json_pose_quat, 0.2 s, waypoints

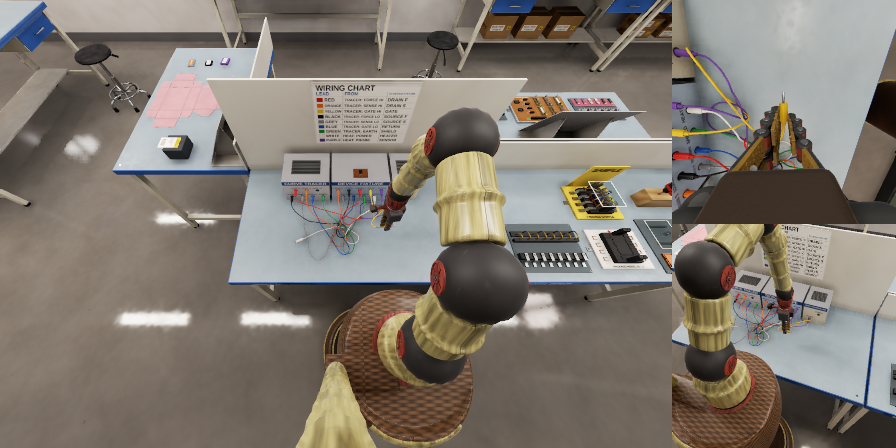R 511 -35 127, 0 -1 -100, -99 -12 0, 11. Base. Head 0 63. Camera 42 191 1086, 45 0 -89, 0 -100 0
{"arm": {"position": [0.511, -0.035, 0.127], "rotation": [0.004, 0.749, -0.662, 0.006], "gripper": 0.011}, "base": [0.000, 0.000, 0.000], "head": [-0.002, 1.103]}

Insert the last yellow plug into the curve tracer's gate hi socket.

{"arm": {"position": [0.543, 0.059, 0.130], "rotation": [0.001, 0.884, -0.468, 0.003], "gripper": 0.000}}
